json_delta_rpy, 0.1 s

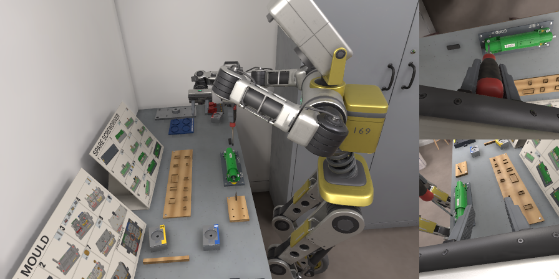R 544 -188 192, -21 86 -47, 97 24 0, 50. L 380 -140 205, 0 0 -100, 7 100 0, 29. Base. Camera 128 903 758, 28 -81 -52, -96 -29 -7

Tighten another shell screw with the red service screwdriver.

{"left": {"position": {"x": -0.8, "y": -0.2, "z": -0.1}, "rotation": {"roll": 0.0, "pitch": 0.0, "yaw": 3.5}, "grip": 0.20}}
